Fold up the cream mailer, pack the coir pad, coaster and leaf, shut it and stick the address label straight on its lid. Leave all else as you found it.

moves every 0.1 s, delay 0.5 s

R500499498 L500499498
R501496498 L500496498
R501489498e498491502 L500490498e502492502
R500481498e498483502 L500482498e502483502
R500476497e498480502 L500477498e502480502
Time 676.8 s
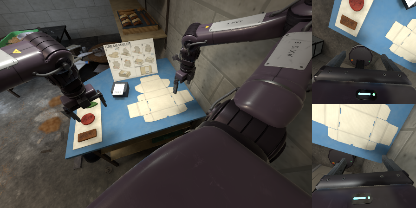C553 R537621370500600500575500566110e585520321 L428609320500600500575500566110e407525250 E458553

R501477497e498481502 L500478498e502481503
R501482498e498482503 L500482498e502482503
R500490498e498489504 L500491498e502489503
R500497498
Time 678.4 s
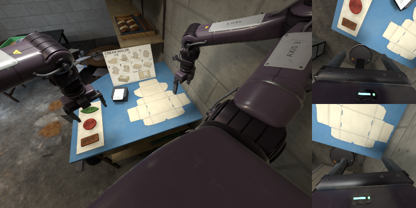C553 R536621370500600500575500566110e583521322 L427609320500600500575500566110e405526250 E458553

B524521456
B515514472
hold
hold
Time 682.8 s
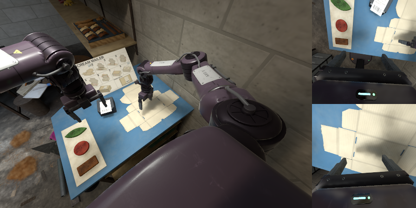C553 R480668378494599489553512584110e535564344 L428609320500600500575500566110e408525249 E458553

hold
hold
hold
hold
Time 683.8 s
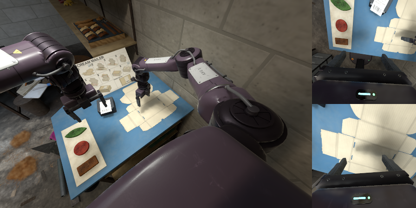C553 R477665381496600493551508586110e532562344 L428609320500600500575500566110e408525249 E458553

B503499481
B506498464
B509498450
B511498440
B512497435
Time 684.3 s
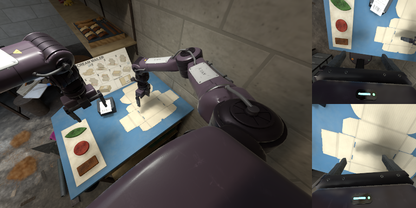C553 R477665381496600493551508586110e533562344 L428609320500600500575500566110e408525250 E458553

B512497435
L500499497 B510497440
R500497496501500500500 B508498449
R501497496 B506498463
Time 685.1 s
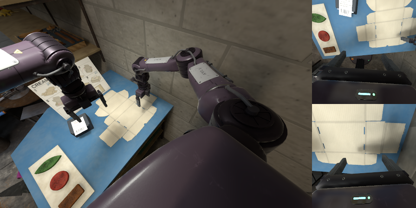C553 R478665381496600493551508586110e535561343 L428609319500600499575500566110e408525251 E458553

hold
hold
hold
hold
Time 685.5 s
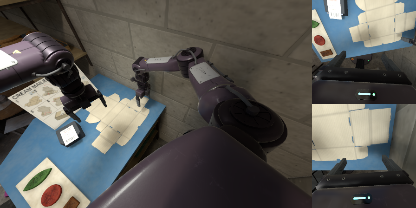C553 R477665381496600494551507586110e533561343 L428609319500600500575500566110e407525249 E458553

hold
hold
hold
E508501
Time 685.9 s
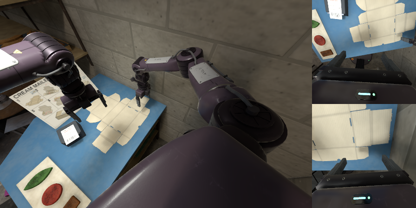C553 R478665381496600494551507586110e533562344 L428609320500600500575500566110e408525250 E458553

E531502
E564505
E595507
E615509
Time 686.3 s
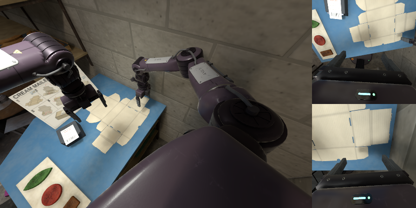C553 R478665381496600494551507586110e533562344 L428609320500600500575500566110e408525249 E458553

E617509
E601508
E570505
hold
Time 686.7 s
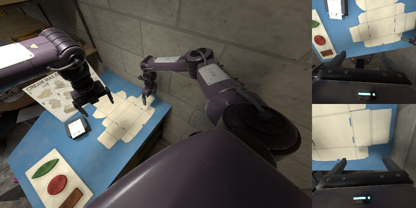C554 R494664383496600494560507580110e545561339 L439609327500600500582500558110e411525260 E465553

hold
hold
hold
hold
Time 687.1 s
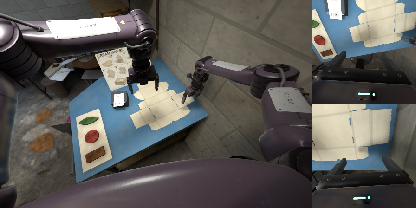C556 R566664368494600497590507542110e591561306 L491608345500600500599500513110e434524298 E493555

hold
hold
L499501499
L500508499
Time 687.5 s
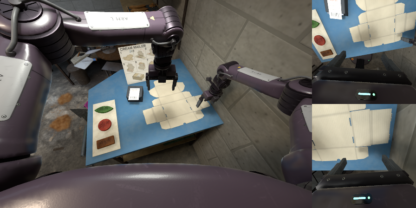C556 R583664358493600498595507530110e600560293 L506608345500600500600500500110e444524306 E500556

L501521499500499499500
L502534500500498498500e501527507
L502546499500498497500e499535508
L503555496501497497500e500540507
L503560491501496497500e499545505
L503563487500495498500e500549502
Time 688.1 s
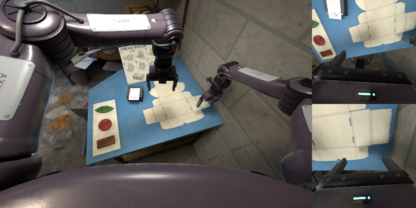C556 R583664358493600498595507530110e600561293 L506613345500600500600500500110e444527307 E500556

Re496502503 L503562483501494498500e501549498
L502557481501494498500e500544496
L500549481501495498500e499537494
L499540482500496499500e501531494
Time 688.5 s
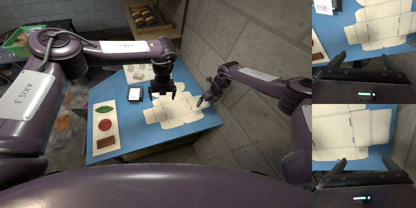C556 R583664358493600498595507530110e600560293 L508632345504600500600496504110e443539309 E500556

L499525487500497499500e500521495
L499513492
L499504496501499500500
hold
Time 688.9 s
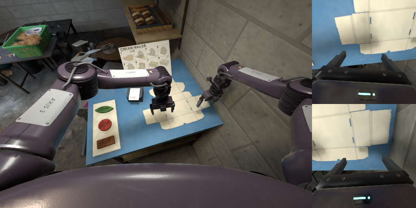C556 R583664358493600498595507530110e600561293 L509662337506600501599494513110e442563309 E500556

L499499499500500500500
hold
R499503498500500500460 L499502499500500500460
R499516498500500500460 L499511499500500500460e505512496
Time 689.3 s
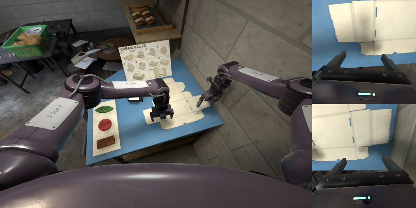C556 R583664358493600498595507530110e600561293 L509669333507600501598493516110e442569307 E500556

R499527498500500500460 L500520499500500500460e506521493
R500532498500500500460 L499525499500500500460e507524491
R500532499501500499460 L499524499500500500460e508521491
R499531498501500499465 L499524499500500500468
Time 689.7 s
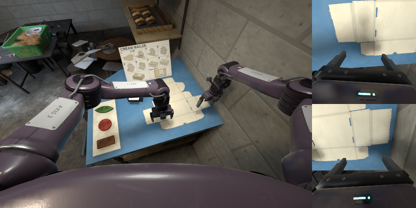C556 R583664358493600498595507530110e600561293 L509669333507600501598493516110e442569307 E500556

R499529497 L500523499
R498522497 L501519499
R497514498 L501514499
R495507497 L503507500
